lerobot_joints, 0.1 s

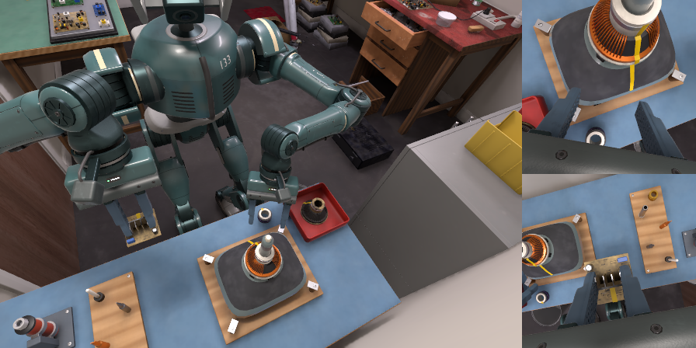R joints 117 53 -80 103 -83 104 55, 461 -254 332, 34 -2 -94, -7 -100 -1, 27. L joints 85 22 -76 103 -109 86 43, 485 -3 153, 33 -23 -91, -58 -81 0, 66. Torso joints 263. Base. Camera 719 -207 763, -48 34 -81, 49 87 8
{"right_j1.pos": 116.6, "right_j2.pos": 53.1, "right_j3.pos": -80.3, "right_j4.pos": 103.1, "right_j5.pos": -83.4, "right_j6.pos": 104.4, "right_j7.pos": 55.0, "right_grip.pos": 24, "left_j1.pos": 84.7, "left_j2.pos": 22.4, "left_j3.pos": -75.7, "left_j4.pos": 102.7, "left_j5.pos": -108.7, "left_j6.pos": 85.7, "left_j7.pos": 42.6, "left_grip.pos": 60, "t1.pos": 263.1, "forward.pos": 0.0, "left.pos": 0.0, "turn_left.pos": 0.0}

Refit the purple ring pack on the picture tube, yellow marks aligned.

{"right_j1.pos": 116.6, "right_j2.pos": 53.1, "right_j3.pos": -80.3, "right_j4.pos": 103.1, "right_j5.pos": -83.4, "right_j6.pos": 104.5, "right_j7.pos": 55.0, "right_grip.pos": 0, "left_j1.pos": 80.9, "left_j2.pos": 26.5, "left_j3.pos": -78.0, "left_j4.pos": 111.1, "left_j5.pos": -112.5, "left_j6.pos": 85.5, "left_j7.pos": 49.6, "left_grip.pos": 60, "t1.pos": 263.2, "forward.pos": 0.0, "left.pos": 0.0, "turn_left.pos": 0.0}
